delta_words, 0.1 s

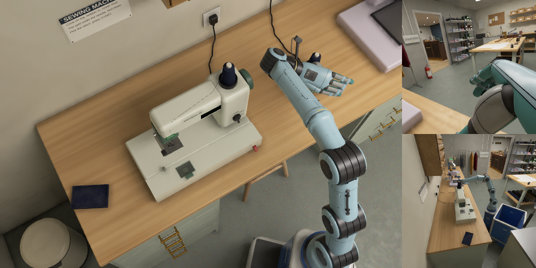R 453 1314 810, 66 66 36, 66 -28 -70, 105, tips 18 -13 147, 22 124 148, 4 97 145, -15 105 145, -33 115 126. Camera 2432, -3 92 40, 100 3 0

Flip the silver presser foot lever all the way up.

R right 0 close 24t500500500i496500499m503455450r503442437l509429462
